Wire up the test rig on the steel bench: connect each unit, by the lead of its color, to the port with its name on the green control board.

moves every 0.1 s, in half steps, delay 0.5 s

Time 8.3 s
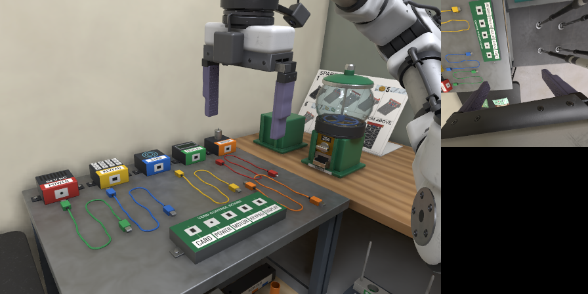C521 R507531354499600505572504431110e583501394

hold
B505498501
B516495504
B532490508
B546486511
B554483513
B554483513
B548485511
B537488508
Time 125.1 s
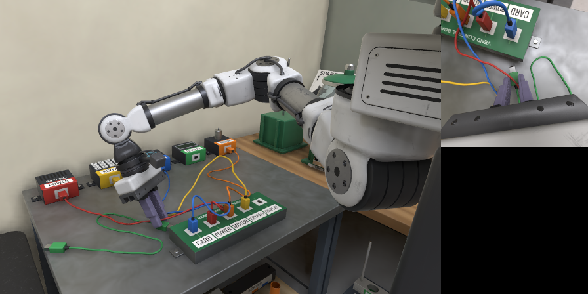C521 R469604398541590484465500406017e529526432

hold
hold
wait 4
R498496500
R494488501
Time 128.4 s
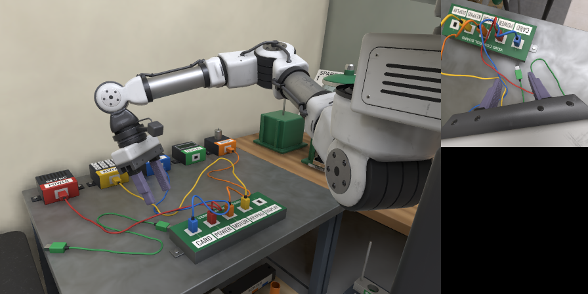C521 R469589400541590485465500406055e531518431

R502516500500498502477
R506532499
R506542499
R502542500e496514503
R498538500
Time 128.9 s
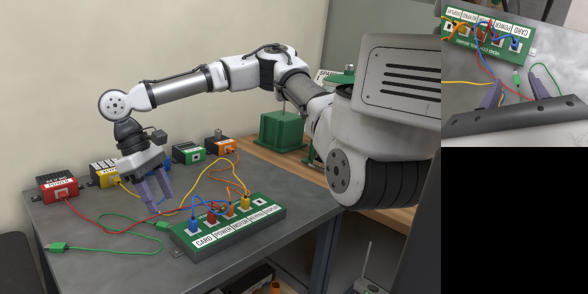C521 R470592398541590484465500406055e532519431

R494532501
R491526504
R489520504
R493512503
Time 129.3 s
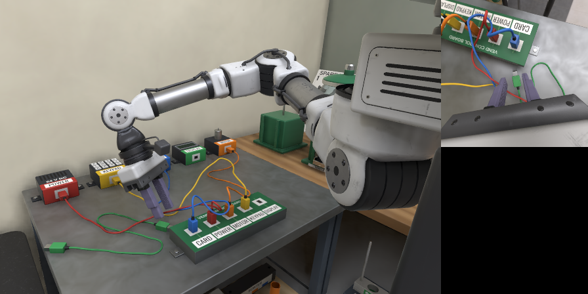C521 R471598397540590485466500406032e532522432

hold
hold
hold
R500498500500500500468
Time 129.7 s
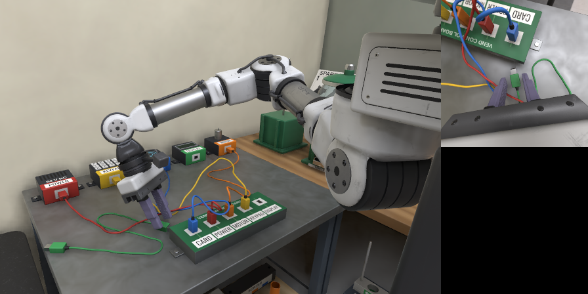C521 R470604398540590485466500406032e530525432

hold
hold
hold
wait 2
R500496500
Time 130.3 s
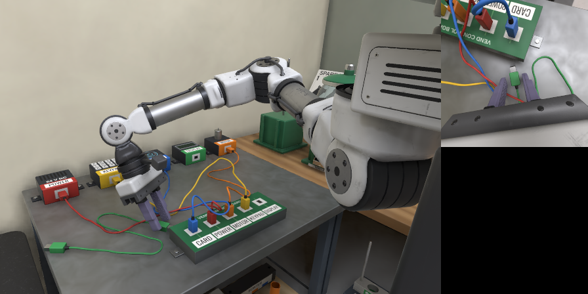C521 R469605398540590485466500406032e529526432

R502488498
R505472493
R506456489500498500500
R504440481500496500500e505464493
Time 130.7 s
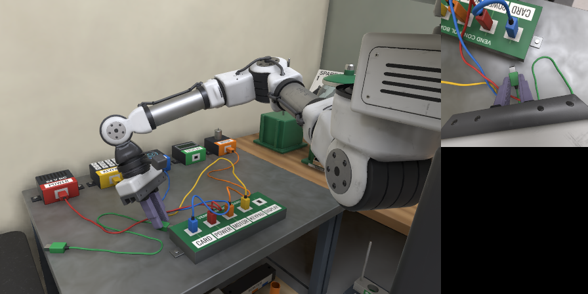C521 R469605398540590485466500406017e529526432

R499430472500492500500e493456487
R494422467500488498500
R489420465500486498500
R486418472500482500500
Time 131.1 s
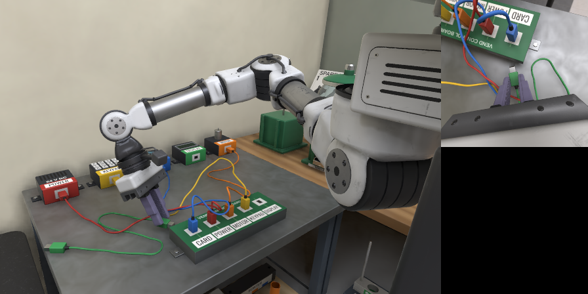C521 R470601397540590485466500406017e530525432

R482414481500476500500e480460479
R478410492500470500500e477456476
R476408501500466500500e477460476
R475408507500464502500e479466476
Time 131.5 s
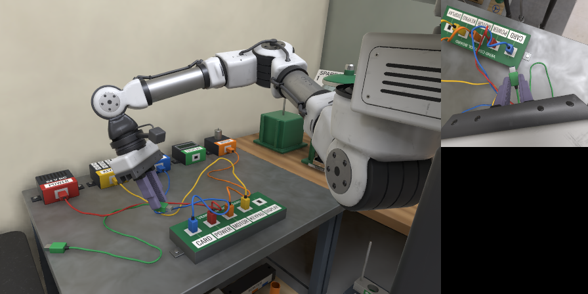C521 R470587392542590488472500404017e530517430

R476410511500464502500e479468476
R479426508500470500500e482474479
R485446505500478500500e487480484
R491470504500486500500
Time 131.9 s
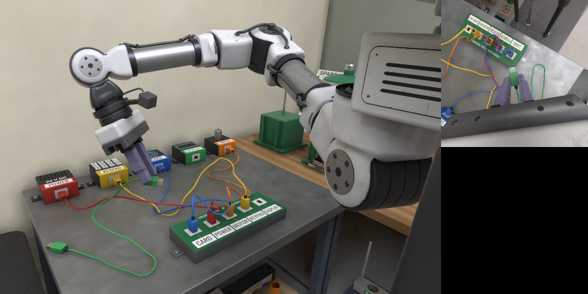C521 R466569389543590496490500401017e525509426

hold
hold
hold
hold
